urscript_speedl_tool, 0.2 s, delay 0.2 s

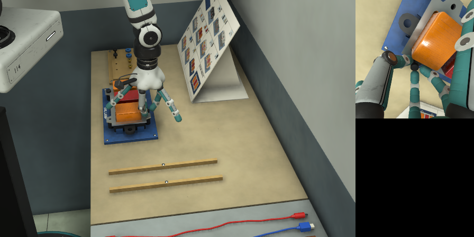R -116 838 1277, -7 100 0, 25 2 97, 21, tips 0 -19 146, 109 -35 133, 11 15 146, -11 15 146, -107 -35 134. Base. Camera 901, -2 57 82, 100 3 0

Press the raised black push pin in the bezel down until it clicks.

speedl(in_tool([0.003, -0.002, -0.039, 0.00, 0.00, 0.00]), a=5)
rq_move(218)
set_thumb([0.000, -0.005, 0.001])
set_index([0.003, -0.001, -0.006])
set_middle([0.000, 0.000, 0.000])
set_ring([0.000, 0.000, 0.000])
set_little([-0.004, -0.003, -0.005])
set_base([0.000, 0.000, 0.00])
